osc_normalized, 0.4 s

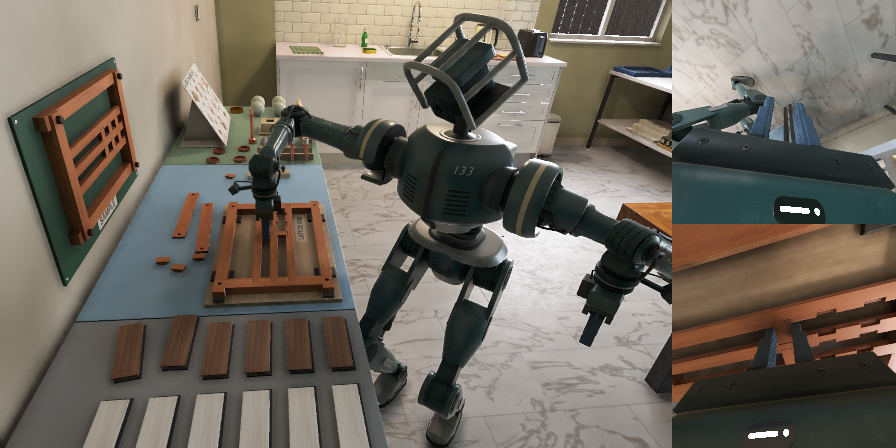R 307 -411 38, -3 -2 -100, -71 -71 4, 21. L 258 419 131, 1 0 -100, 100 -5 1, 28. Base. Camera 1062 399 712, -69 -51 -50, -62 79 5

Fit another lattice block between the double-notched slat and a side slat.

[-0.033, 0.023, 0.041, 0.032, -0.035, 0.001, 0.78, 0.000, 0.000, 0.000, 0.000, 0.000, 0.000, 0.50, 0.002, -0.001, 0.001]
